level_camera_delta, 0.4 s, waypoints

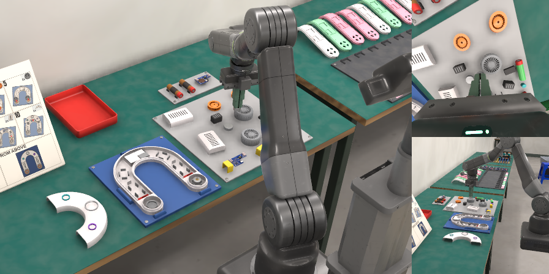R 163 1193 1662, 0 100 1, 94 0 33, 3. Base. Camera 1259, 4 62 78, 100 -6 0

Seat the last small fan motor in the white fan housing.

R415500356499458500498 B500500500
